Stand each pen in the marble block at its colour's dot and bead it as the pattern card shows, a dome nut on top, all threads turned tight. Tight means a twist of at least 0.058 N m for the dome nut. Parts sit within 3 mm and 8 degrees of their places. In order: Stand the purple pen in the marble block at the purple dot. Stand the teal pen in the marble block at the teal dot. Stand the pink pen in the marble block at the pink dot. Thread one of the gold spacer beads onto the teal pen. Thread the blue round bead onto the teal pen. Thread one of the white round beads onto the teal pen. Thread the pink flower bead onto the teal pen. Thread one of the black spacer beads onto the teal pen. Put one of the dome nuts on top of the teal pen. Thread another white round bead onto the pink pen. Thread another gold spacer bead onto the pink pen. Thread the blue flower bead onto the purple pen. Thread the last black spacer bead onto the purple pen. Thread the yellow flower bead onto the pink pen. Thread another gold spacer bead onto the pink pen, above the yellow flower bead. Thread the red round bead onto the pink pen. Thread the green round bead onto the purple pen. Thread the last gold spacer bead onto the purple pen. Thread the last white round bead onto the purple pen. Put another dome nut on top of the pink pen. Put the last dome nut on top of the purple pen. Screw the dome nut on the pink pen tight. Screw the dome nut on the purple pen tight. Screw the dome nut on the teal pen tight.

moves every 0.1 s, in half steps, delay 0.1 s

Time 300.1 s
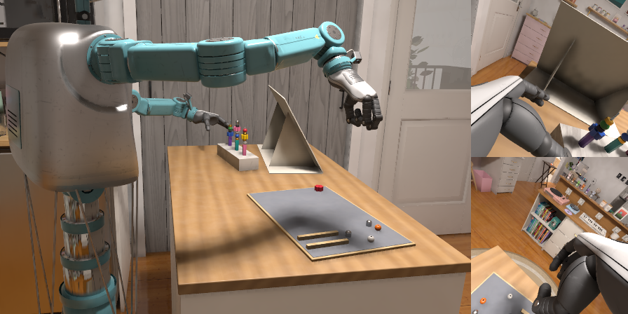C516 R574555489516599506534500406013t517527606i517567607m507543574e495513472 L487591690548537420418488445096t515512623i521394624m504394625e398559662

R507610483500510500500e504522507
R507608483500510500500e510524515
R507608483500510500500e513526521
R508608485501510499500
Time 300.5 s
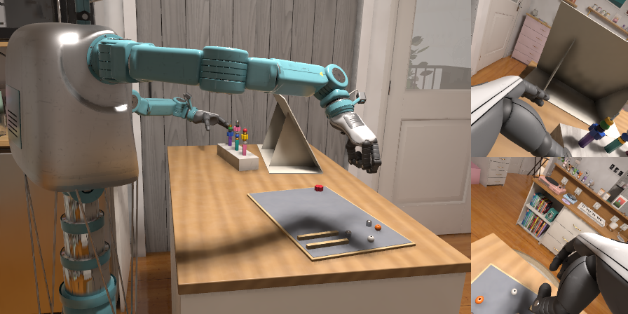C516 R575578485516599504527500404013t517527606i517567607m507543574e497518475 L487591690548537420418488445096t515512623i521394624m504394625e398559662

R507606483500512497500
R505600485499510499500
R505586488500508500500
R505558490500506500500
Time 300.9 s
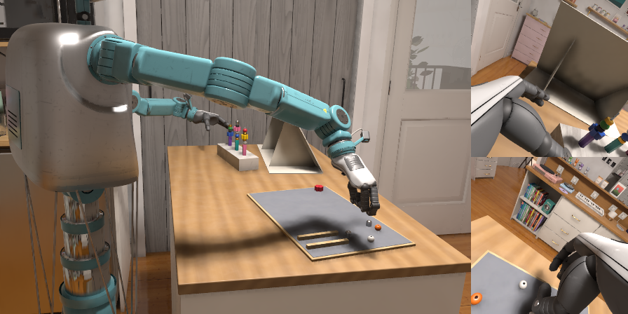C516 R577600481517599503519500402013t517527606i517567607m507543574e500527482 L487591690548537420418488445096t515512623i521394624m504394625e398559662

R502526496
hold
hold
R514512504
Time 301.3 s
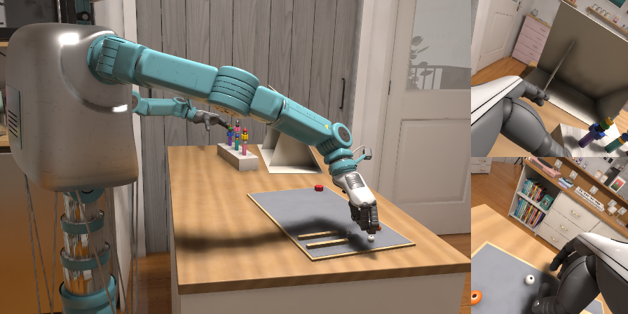C516 R577606481517598503517500402013t517527606i517567607m507543574e501529484 L487591690548537420418488445096t515512623i521394624m504394625e398559662

R528526507
R525530507
R513528502
R503522500501500499500
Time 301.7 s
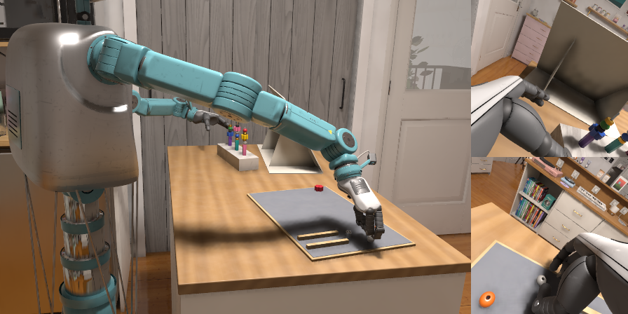C516 R581611482517599503517500402013t517527606i517567607m507543574e503534494 L488591690548537420418488445096t515512623i521394624m504394625e398559662

R500520500
hold
R500504500
hold
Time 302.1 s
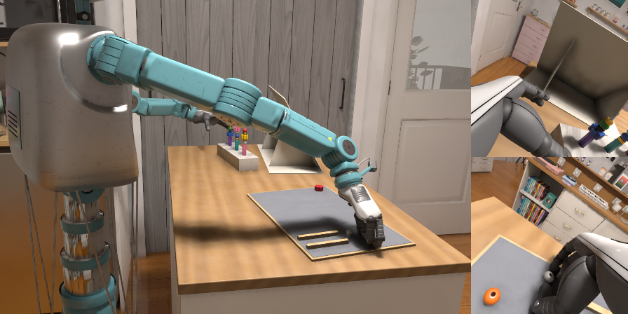C516 R582614482517598503517500402013t517527606i517567607m507543574e503536495 L487591690548537420418488445096t515512623i521394624m504394625e398559662

hold
hold
Rt500502500i500498500
Rt501505500i501495500
R500500500
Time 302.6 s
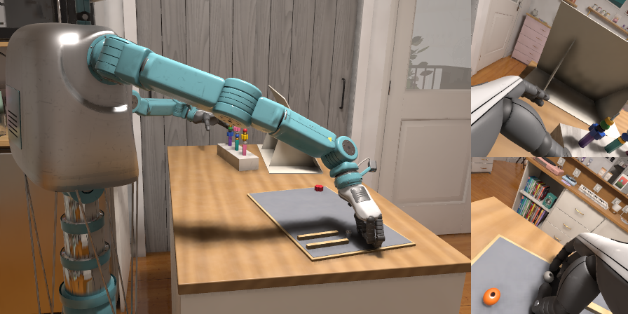C516 R582614482517598503517500402011t517528606i517565608m507543574e503536495 L487591690548537420418488445096t515512623i521394624m504394625e398559662

Ri500495500
Ri500495500
Rt500501500
Rt500502500i501495500
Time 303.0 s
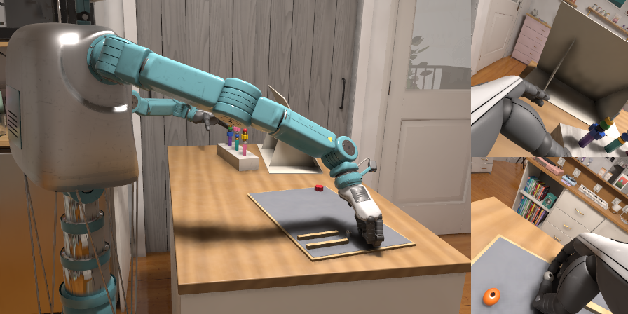C516 R582614482517598503517500402005t518532606i518560608m507543574e503536495 L487591690548537420418488445096t515512623i521394624m504394625e398559662

Rt500499500i500499500
Rt500502498i500498498m500500497
Ri500498498
Rt500504499i501496499m500500497
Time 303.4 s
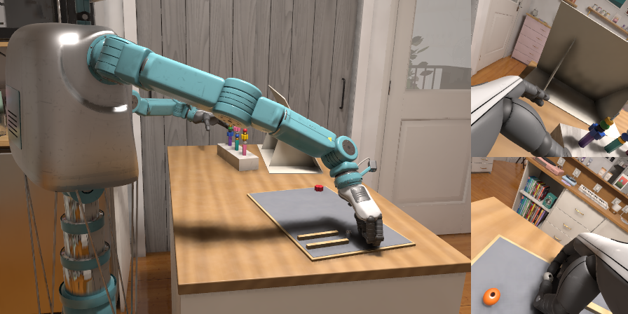C516 R582614482517598503517500402004t518532605i518559607m507543572e503536495 L487591690548537420418488445096t515512623i521394624m504394625e398559662

Rm500500497
Rm500500497
Ri500496498m500500497
Rm500500497
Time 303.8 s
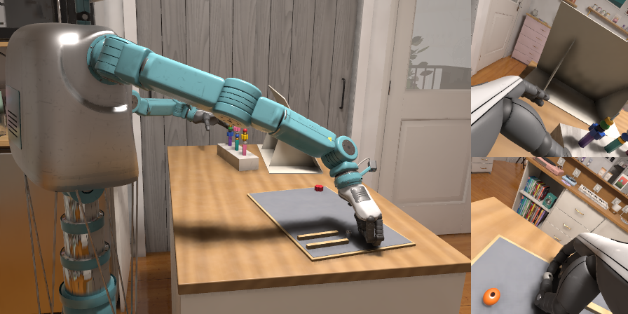C516 R581614482517598503517500402003t518533606i518558608m507543569e503536495 L487591690548537420418488445096t515512623i521394624m504394625e398559662

R500500500
R500492500m500500497
R500480500
R500456503500498500500
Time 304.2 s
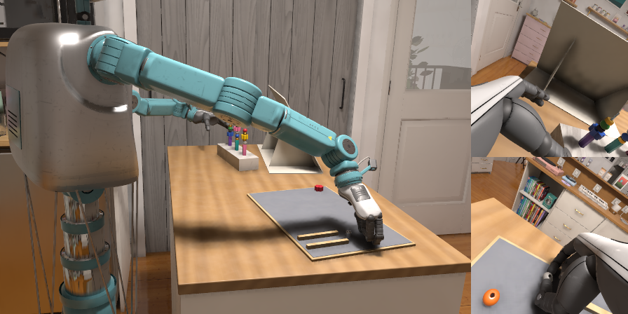C516 R581612482517598503517500402003t518533606i518558608m507543566e503535493 L487591690548537420418488445096t515512623i521394624m504394625e398559662

R498434504500494500500m500501499
R495412510500488500500e489440445
R493396514500484500500
R493390517501482501500
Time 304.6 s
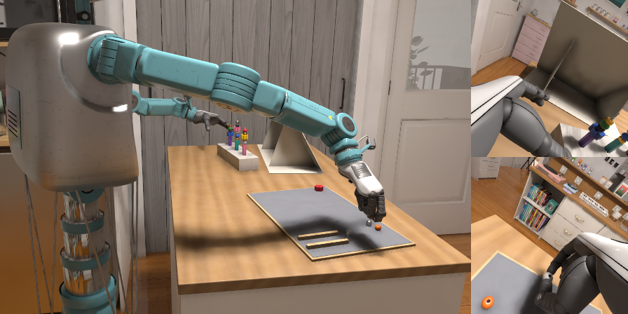C516 R581594484517598504525500403003t518533606i518558608m507544565e501523482 L487591690548537420418488445096t515512623i521394624m504394625e398559662

R493390517501480501500
R493390517500480500500
R493390517500480500500
R493390517501480501500
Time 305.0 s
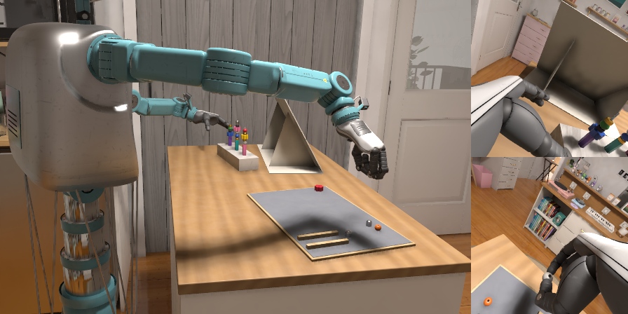C516 R579570487517598507539500408003t518533606i518558608m507544565e496516474 L487591690548537420418488445096t515512623i521394624m504394625e398559662

R493388517499480501500
R493388517499480501500
R492392521500478500500
R485402535500476500500e497474500
